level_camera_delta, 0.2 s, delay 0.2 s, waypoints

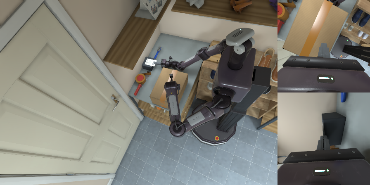R -170 1497 1049, -96 5 27, 5 100 -1, 0. L -5 1294 641, 4 91 42, 100 -1 -9, 0. Base. Camera 2394, -21 88 43, 97 23 0

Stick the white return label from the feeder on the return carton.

R503497499500500500499 L500500500 B500500500
